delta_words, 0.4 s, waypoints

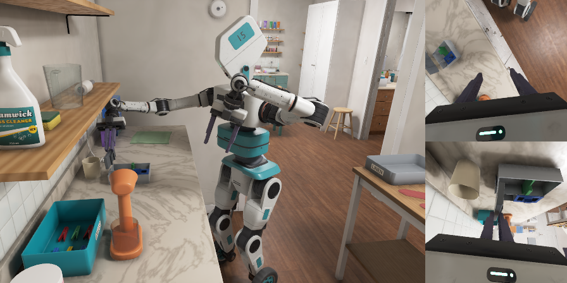R -467 519 1305, 13 59 -79, 99 -8 10, 13. L 27 417 1109, -28 96 7, 92 29 -27, 80. Base. Camera 666, 1 34 94, 100 -2 0

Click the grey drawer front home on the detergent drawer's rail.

R left 14 down 20 near 8 tipaway 1 ccw 1 tipleft 5 close 13 L right 0 tipaway 0 B500500500
